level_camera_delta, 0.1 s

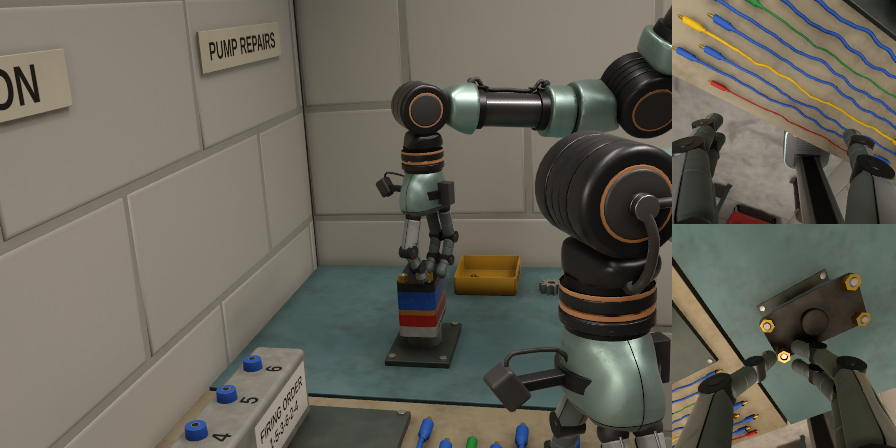R 104 378 1111, 0 100 0, 64 0 77, 16, tips 0 -17 145, 12 16 146, -12 16 146. L 158 358 486, 0 100 0, -18 0 98, 126, tips 0 75 145, 12 -74 147, -12 -74 147. Base. Camera 521, -2 26 97, 100 8 0

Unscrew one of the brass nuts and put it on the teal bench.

R500502500500502500501t500500500i500500500m500500500 L500500500 B500500500
